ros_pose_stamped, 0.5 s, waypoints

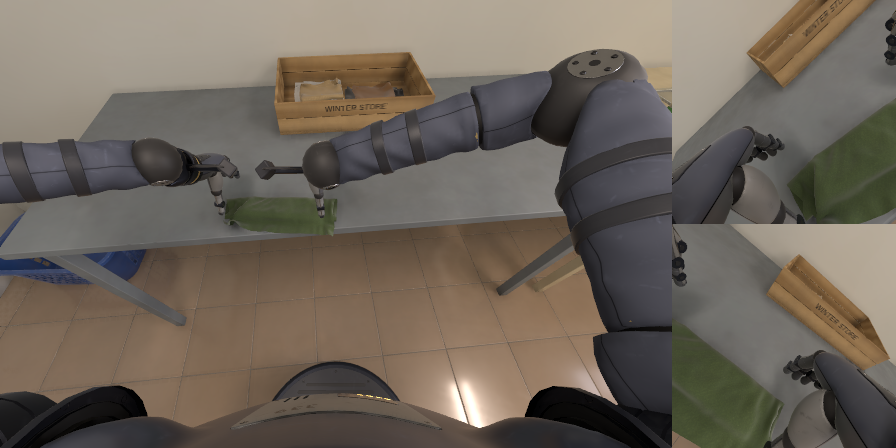R 543 36 79, 4 0 -100, 100 4 4, 96, tips 15 -9 124, 21 102 125, 4 102 125, -13 102 121, -27 98 105. L 550 260 80, 4 -1 -100, -100 6 -4, 96, tips 15 8 124, 21 -102 125, 4 -102 126, -12 -102 122, -28 -102 104. Base. Head 0 55. Camera 123 0 553, 57 0 -82, 0 -100 0
right_pose: {position: {x: 0.5434, y: 0.0364, z: 0.0786}, orientation: {x: 0.693, y: 0.720, z: 0.015, w: 0.012}}
right_gripper: {position: 0.0959}
right_thumb: {thumb_x: 0.0145, thumb_y: -0.0086, thumb_z: 0.1239}
right_index: {index_x: 0.0214, index_y: 0.1024, index_z: 0.1249}
right_middle: {middle_x: 0.0035, middle_y: 0.1022, middle_z: 0.1247}
right_ring: {ring_x: -0.0126, ring_y: 0.1022, ring_z: 0.1215}
right_little: {little_x: -0.0275, little_y: 0.0985, little_z: 0.1053}
left_pose: {position: {x: 0.5500, y: 0.2605, z: 0.0797}, orientation: {x: -0.684, y: 0.729, z: -0.017, w: 0.013}}
left_gripper: {position: 0.0956}
left_thumb: {thumb_x: 0.0147, thumb_y: 0.0083, thumb_z: 0.1242}
left_index: {index_x: 0.0209, index_y: -0.1022, index_z: 0.1254}
left_middle: {middle_x: 0.0037, middle_y: -0.1023, middle_z: 0.1258}
left_ring: {ring_x: -0.0122, ring_y: -0.1024, ring_z: 0.1218}
left_little: {little_x: -0.0278, little_y: -0.1017, little_z: 0.1037}
base: {forward: 0.0000, left: 0.0000, turn_left: 0.000}
head: {pan: 0.001, tilt: 0.960}

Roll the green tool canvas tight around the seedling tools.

right_pose: {position: {x: 0.5434, y: 0.0364, z: 0.0666}, orientation: {x: 0.690, y: 0.724, z: 0.016, w: 0.012}}
right_thumb: {thumb_x: 0.0147, thumb_y: -0.0087, thumb_z: 0.1239}
right_index: {index_x: 0.0214, index_y: 0.1014, index_z: 0.1249}
right_middle: {middle_x: 0.0036, middle_y: 0.1022, middle_z: 0.1247}
right_ring: {ring_x: -0.0126, ring_y: 0.1024, ring_z: 0.1214}
right_little: {little_x: -0.0283, little_y: 0.1017, little_z: 0.1033}
left_pose: {position: {x: 0.5500, y: 0.2585, z: 0.0677}, orientation: {x: -0.684, y: 0.729, z: -0.018, w: 0.014}}
left_thumb: {thumb_x: 0.0148, thumb_y: 0.0081, thumb_z: 0.1243}
left_index: {index_x: 0.0208, index_y: -0.1022, index_z: 0.1255}
left_middle: {middle_x: 0.0037, middle_y: -0.1025, middle_z: 0.1257}
left_ring: {ring_x: -0.0120, ring_y: -0.1027, ring_z: 0.1218}
left_little: {little_x: -0.0284, little_y: -0.1017, little_z: 0.1033}
base: {forward: -0.0006, left: 0.0000, turn_left: 0.000}
head: {pan: 0.001, tilt: 0.962}
